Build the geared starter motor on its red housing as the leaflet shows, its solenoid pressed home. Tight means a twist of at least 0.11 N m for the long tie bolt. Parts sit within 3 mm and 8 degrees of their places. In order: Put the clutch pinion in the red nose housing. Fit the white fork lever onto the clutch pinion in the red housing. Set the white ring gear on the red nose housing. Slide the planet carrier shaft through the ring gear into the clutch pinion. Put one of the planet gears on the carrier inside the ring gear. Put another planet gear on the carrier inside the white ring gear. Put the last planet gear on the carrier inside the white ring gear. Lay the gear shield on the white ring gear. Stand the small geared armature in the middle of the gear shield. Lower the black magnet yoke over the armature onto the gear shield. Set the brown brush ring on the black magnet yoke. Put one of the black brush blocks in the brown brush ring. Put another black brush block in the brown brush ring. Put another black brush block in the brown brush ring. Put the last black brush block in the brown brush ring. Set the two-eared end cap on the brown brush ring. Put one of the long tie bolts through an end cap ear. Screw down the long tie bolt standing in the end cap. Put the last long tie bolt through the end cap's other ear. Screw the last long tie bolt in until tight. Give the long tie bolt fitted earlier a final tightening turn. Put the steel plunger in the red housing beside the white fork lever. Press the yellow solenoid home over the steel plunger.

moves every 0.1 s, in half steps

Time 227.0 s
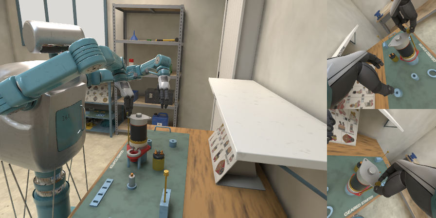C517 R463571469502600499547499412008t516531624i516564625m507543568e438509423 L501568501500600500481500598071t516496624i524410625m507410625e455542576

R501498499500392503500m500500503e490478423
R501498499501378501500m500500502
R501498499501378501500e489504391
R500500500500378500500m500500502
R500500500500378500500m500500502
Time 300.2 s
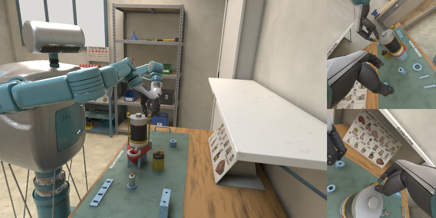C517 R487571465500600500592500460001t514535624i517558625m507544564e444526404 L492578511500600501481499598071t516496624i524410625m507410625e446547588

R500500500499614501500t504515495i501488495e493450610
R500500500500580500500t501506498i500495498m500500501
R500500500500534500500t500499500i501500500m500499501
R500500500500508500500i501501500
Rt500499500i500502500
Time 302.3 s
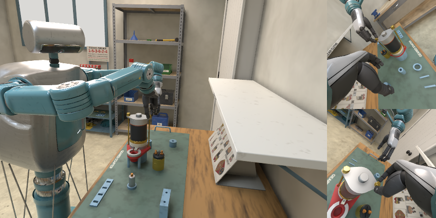C517 R488571465500600500536500593007t515531624i515563625m506543573e440536385 L492578511500600500481499598071t516496624i524410625m507410625e446547588

Rt500504500
Rt500501500i500497500
R500500500500500500500t500499500i500497501
Rt501505499i500498500
Rt502516495i502488495m500500498
Rt503526490i504478490m500500497
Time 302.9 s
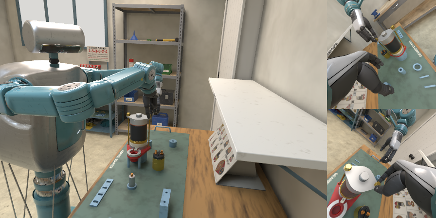C517 R488571465500600500533500595002t515534624i516558625m506544574e440537385 L492578511500600500481500598071t516496624i524410625m507410625e446547588

R500500500500512500500t504530487i505475487m500500497
R500498500500546500500i505475487m500500497
R500498500500578500500t504529487m500500497
R500498500500594500500i505475488m500500497
R500498500500598500500m500500497
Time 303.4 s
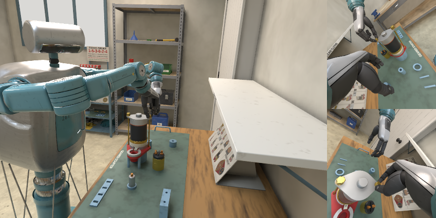C517 R488571465500600499572500569000t514535624i516557624m506544569e438531383 L492577511500600500481500598071t516496624i524410625m507410625e446547588

R500500500500598500500
R500500500500598500500m500500497
R500498500501598499500
R500498500501586499500t506529487m500500497
R500498500501550499500e508484540
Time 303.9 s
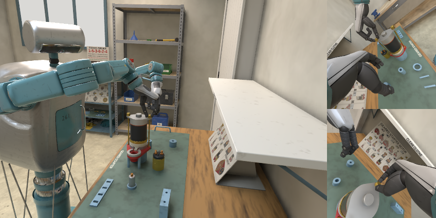C517 R487571465500600500600500492001t513535624i516558624m506544565e441522396 L492578511500600501481499598071t516496624i524410625m507410625e446547588

R500498500500518500500
Ri505476488m500501498
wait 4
R501498499
hold
hold
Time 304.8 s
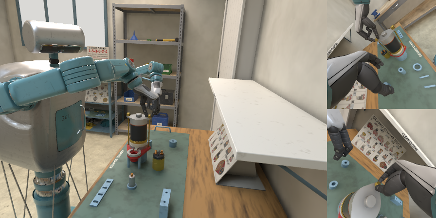C517 R487571465500600500599500484001t514535624i516558624m506545563e441521398 L492578511500600500481500598071t516496624i524410625m507410625e446547588

R501498499500522500500
R500498500500542500500
R500498500500552500500
R500498500500550500500e504490544
R500498500500532500500
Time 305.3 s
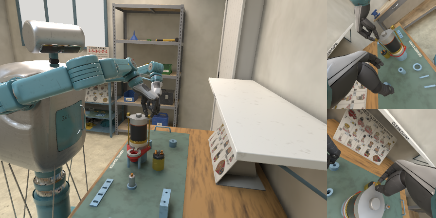C517 R487571465500600500588500453001t514535624i516558624m506545563e443520406 L492578511500600501481499598071t516496624i524410625m507410625e446547588

hold
R501498499500502500500
Rt508529487
hold
hold
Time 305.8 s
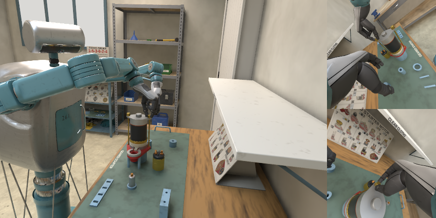C517 R487571465500600500586500448001t514535624i516558624m506545563e443519408 L492578511500600500481500598071t516496624i524410625m507410625e446547588

R500498500500520500500
R500498500500540500500
R501498501500550500500e498488547
R501498501500548500500
R500498500500530500500
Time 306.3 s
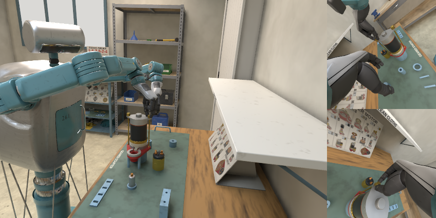C517 R487571465500600500566500425001t514535624i516558624m506545563e443518416 L492578511500600501481499598071t516496624i524410625m507410625e446547588

hold
hold
R503498500500520500500
R503498500500538500500
R500498500499548499500
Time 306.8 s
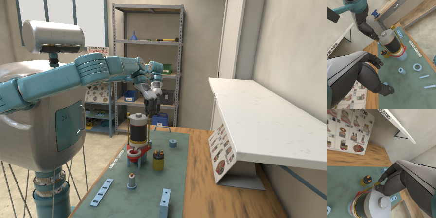C517 R487571465500600501551501414001t514535624i516558624m506545563e443520421 L492577511500600500481500598071t516496624i524410625m507410625e446547588

R500498500499544499500
R500498500500528500500
R501498499500512500500
hold
hold
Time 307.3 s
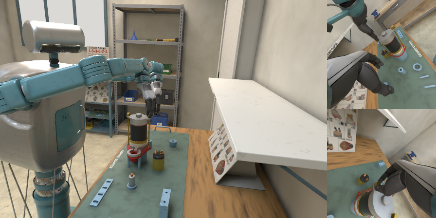C517 R487571465500600500532500405001t514535624i516558624m506545563e443522426 L492578511500600500481500598071t516496624i524410625m507410625e446547588

Rt505523491i503482493
Rt502508498i501494498
Rt500499500i500501500
Rt500499500i500501500
Rt501499500i500502500
R500500500t501499500i500502500
hold
Rt501499499i500500499
Ri500499500
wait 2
Rt500499500m500500502
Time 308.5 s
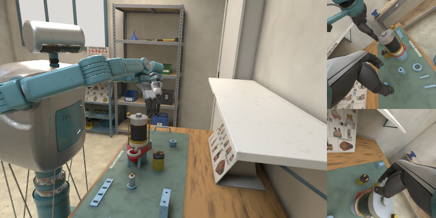C517 R487571465500600500532500405007t515531623i516560625m506545562e443521426 L492578511500600500481500598071t516496624i524410625m507410625e446547588

Rt500499501i499502500m500499505
Rm500497506
Ri500503501m500499507
Rt501500500
Ri500501500m500501504
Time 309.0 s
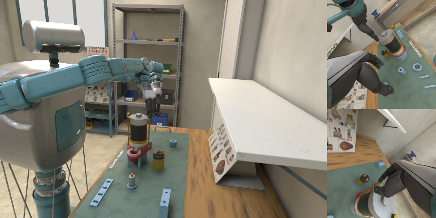C517 R487571465500600500532500405009t515530624i516564626m507543570e443521426 L492578511500600500481500598071t516496624i524410625m507410625e446547588

hold
R500502500m500500502
Rm500500502
hold
hold
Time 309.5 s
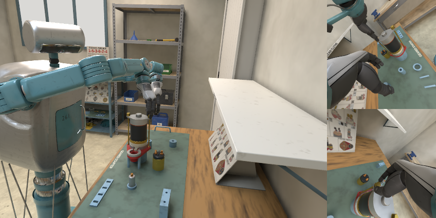C517 R487571465500600500532500405009t515530624i515564625m507543574e443522426 L492578511500600500481500598071t516496624i524410625m507410625e446547588

R500500500500458500500
R501500501499416501500e495476432
R501498499500398500500
R500498500500398500500
R500498500501398501500e487496404
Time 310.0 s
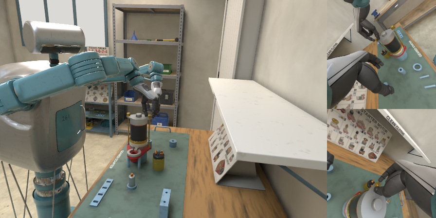C517 R487571465500600499588500453009t515530624i515564625m507543574e442518410 L492578511500600500481500598071t516496624i524410625m507410625e446547588

R500500500501398501500
R500500500500398500500
R500502500500396500500
R503500500500396500500
R503500500501398501500e489542446
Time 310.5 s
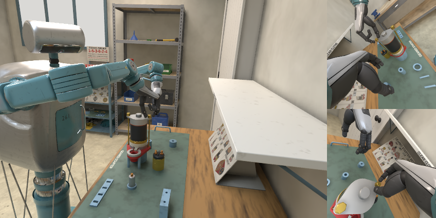C517 R488571465500600499590500543009t515530624i515564625m507543574e439525388 L492578511500600500481500598071t516496624i524410625m507410625e446547588

R503500500501400501500
R503500500501406499500t500502500i500499500
R501500499501436499500t500504500i500496500
R500500500
Rt500504500i500496500
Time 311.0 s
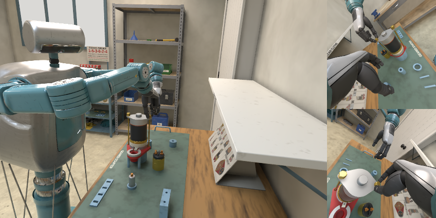C517 R488571465500600500554500584005t515532624i516561625m507543574e439533383 L492578511500600500481500598071t516496624i524410625m507410625e446547588

Rt500502499i500499499
Rt501511496i502490496m500500498
Rt503522491i504480491m500500497
Rt503528488i505475488m500500497
R499498501500502500500m500500497
R499498501500520500500m500500497
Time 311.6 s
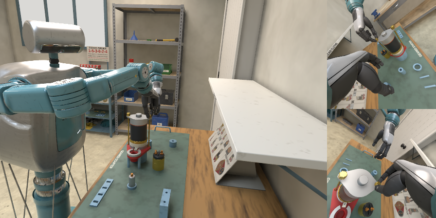C517 R488571465500600500556500583001t515535623i516558624m507544570e439533383 L492578511500600500481499598071t516496624i524410625m507410625e446547588

R500498500500542500500t504527488m500500497e494472500
R500498500500554500500m500500497
R500498500500556500500m500500497
R501498499500538500500
Rt508527488m500500497
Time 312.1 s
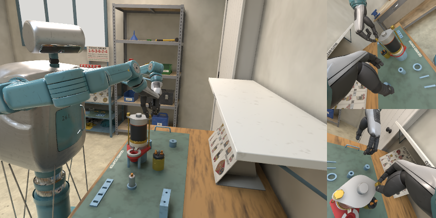C517 R488571465500600500583500555000t512535623i516557624m507544566e438527384 L492578511500600500481500598071t516496624i524410625m507410625e446547588

hold
hold
R501498499500518500500m500501498
R500500500500534500500e500476514
R500500500500540500500
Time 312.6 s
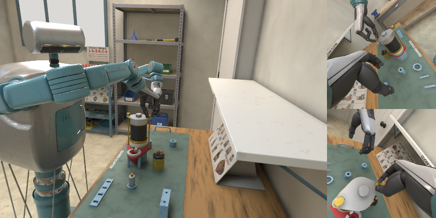C517 R488571465500600500591500541001t513535623i516557624m507545563e438525386 L492578511500600500481499598071t516496624i524410625m507410625e446547588

R501498499500538500500
R501498499500524500500
R500498500499510499500
hold
Rt509528487i505477489
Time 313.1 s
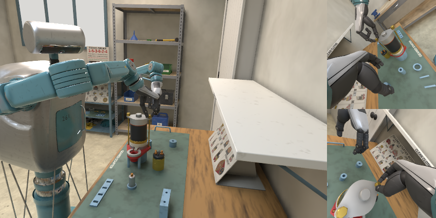C517 R488571465500600500596500528001t512535623i516557624m507545563e438522389 L492578511500600500481500598071t516496624i524410625m507410625e446547588

hold
hold
hold
R501500499500522500500
R501500499500542500500
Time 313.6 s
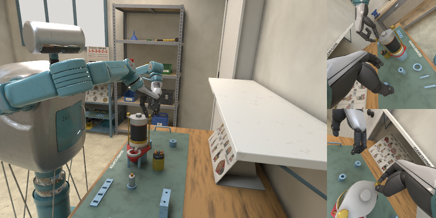C517 R488571465500600500598500518001t513535623i516557624m507545563e439522390 L492577511500600500481499598071t516496624i524410625m507410625e446547588

R500498500500552500500
R500498500500550500500
R500500500500532500500
Rt510528488
hold
